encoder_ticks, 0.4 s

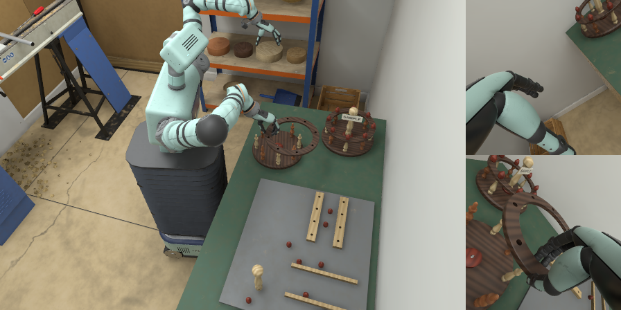R joints 137 66 -102 137 106 -92 134, 421 -123 1065, 6 -4 -100, 99 -13 7, 18, tips 12 24 104, 20 54 106, 6 56 105. L joints 62 127 -30 123 131 -74 52, 401 370 1147, 0 0 -100, -100 0 0, 81, tips 13 10 103, 18 -89 104, 3 -90 105. Torso joints 206. Base. Camera 452 -1070 2014, -12 65 -75, 99 10 -8
3608,2804,892,3602,3255,997,3571,18,12,24,104,20,54,106,6,56,105,2751,3490,1710,3446,3541,1203,2640,81,13,10,103,18,-89,104,3,-90,105,206,0,0,2048

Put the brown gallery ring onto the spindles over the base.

3674,2628,881,3575,3321,971,3767,3,16,49,94,18,39,100,4,44,99,2751,3489,1712,3446,3542,1203,2642,81,13,10,103,18,-89,104,3,-90,105,206,0,0,2048
